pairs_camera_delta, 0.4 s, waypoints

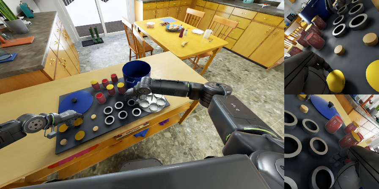R -73 41 645, 0 62 79, -91 -32 26, 66, tips 13 0 105, 20 78 106, 5 79 105, -8 33 56, -18 33 50. L -377 160 572, 1 61 79, -54 67 -51, 30, tips 13 -9 105, 13 -68 105, 5 -37 62, -8 -34 55, -18 -33 49. Base. Camera 583, 0 -62 -79

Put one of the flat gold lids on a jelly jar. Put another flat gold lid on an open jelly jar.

R: position x=+0 y=+0 z=+0 grip=-1 thumb thumb_x=+0 thumb_y=+0 thumb_z=+0 index index_x=+0 index_y=+0 index_z=+0 middle middle_x=+0 middle_y=+1 middle_z=+0 ring ring_x=+0 ring_y=+0 ring_z=+0 little little_x=+0 little_y=+0 little_z=+0 | L: position x=+14 y=-47 z=-21 grip=-2 thumb thumb_x=+0 thumb_y=-1 thumb_z=+0 index index_x=+0 index_y=+1 index_z=+0 middle middle_x=+0 middle_y=+0 middle_z=+0 ring ring_x=+0 ring_y=+0 ring_z=-1 little little_x=+0 little_y=+0 little_z=+0 | base forward=+0 left=+0 turn_left=+0.0
